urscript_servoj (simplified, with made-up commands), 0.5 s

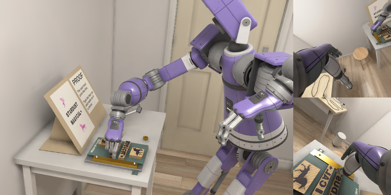R joints 64 34 -58 92 64 -58 -20, 503 -54 63, 2 -1 -100, 45 89 0, 19, tips 15 23 124, 15 72 125, 7 43 70, -10 41 63. L joints 109 122 -60 141 105 -71 13, 269 359 363, 0 0 -100, -98 17 0, 96, tips 15 12 123, 21 -106 124, 4 -106 125, -13 -107 122. Torso joints 476. Base. Camera 746 893 747, -32 -86 -40, -94 32 8
right: servoj([1.1214, 0.5880, -1.0046, 1.6078, 1.1162, -1.0051, -0.3493])
right: rq_move(203)
right: set_thumb([0.015, 0.023, 0.124])
right: set_index([0.015, 0.072, 0.125])
right: set_middle([0.007, 0.043, 0.070])
right: set_ring([-0.010, 0.041, 0.063])
left: servoj([1.9003, 2.1237, -1.0534, 2.4539, 1.8329, -1.2351, 0.2219])
left: rq_move(0)
left: set_thumb([0.015, 0.012, 0.123])
left: set_index([0.021, -0.106, 0.124])
left: set_middle([0.004, -0.106, 0.125])
left: set_ring([-0.013, -0.107, 0.122])
set_torso([0.476])
set_base([0.000, 0.000, 0.0000])

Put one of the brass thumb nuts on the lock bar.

right: servoj([1.1326, 0.5897, -0.9960, 1.6071, 1.1474, -1.0257, -0.3506])
right: rq_move(181)
right: set_thumb([0.015, 0.016, 0.125])
right: set_index([0.015, 0.079, 0.126])
right: set_middle([0.006, 0.043, 0.078])
right: set_ring([-0.010, 0.041, 0.065])
